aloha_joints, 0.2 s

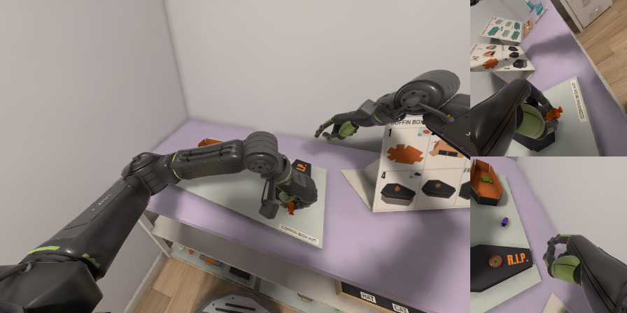R joints 92 56 -71 98 -98 75 -162, 541 -243 182, 0 0 -100, 91 42 0, 0, tips 33 78 95, 29 110 121, 5 41 64, -10 38 59, -22 37 54. L joints 73 12 -69 111 70 -74 0, 364 -113 92, 17 -1 -99, 0 100 -1, 7, tips 15 -29 125, 16 -59 126, 7 -44 69, -10 -40 61, -21 -40 55. Torso joints 287. Base. Head 8 41. Camera 105 9 484, 74 10 -66, 14 -99 0
[1.283, 0.216, -1.203, 1.939, 1.217, -1.300, 0.005, 0.07, 0.015, -0.029, 0.125, 0.016, -0.059, 0.126, 0.007, -0.044, 0.069, -0.010, -0.040, 0.061, -0.021, -0.040, 0.055, 1.599, 0.969, -1.238, 1.702, -1.707, 1.303, -2.834, 0.00, 0.033, 0.078, 0.095, 0.029, 0.110, 0.121, 0.005, 0.041, 0.064, -0.010, 0.038, 0.059, -0.022, 0.037, 0.054, 0.287, 0.000, 0.000, 0.000, 0.138, 0.719]

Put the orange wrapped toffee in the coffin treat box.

[1.282, 0.314, -1.155, 1.888, 1.292, -1.294, -0.118, 0.00, 0.016, -0.036, 0.123, 0.017, -0.053, 0.124, 0.007, -0.044, 0.068, -0.010, -0.041, 0.060, -0.020, -0.040, 0.055, 1.599, 0.968, -1.239, 1.702, -1.707, 1.303, -2.834, 0.00, 0.033, 0.078, 0.095, 0.029, 0.109, 0.122, 0.005, 0.040, 0.064, -0.010, 0.037, 0.059, -0.022, 0.037, 0.055, 0.287, 0.000, 0.000, 0.000, 0.138, 0.719]
